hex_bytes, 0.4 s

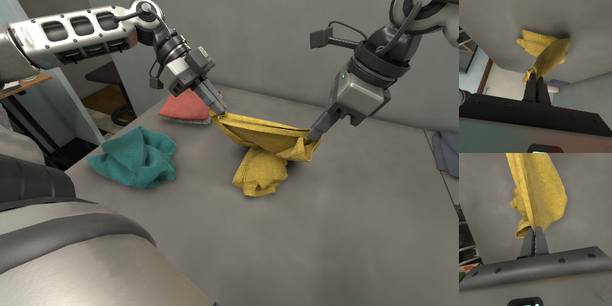R 163 231 282, -26 96 11, 42 0 91, 4. L -22 229 363, 65 68 -33, 46 0 89, 3. Base. Head 36 46. Camera 1181, 0 72 70, 100 0 0

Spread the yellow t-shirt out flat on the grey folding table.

80991870D8107D2805F297F192D6FC7A77567B4FFF800800800800800
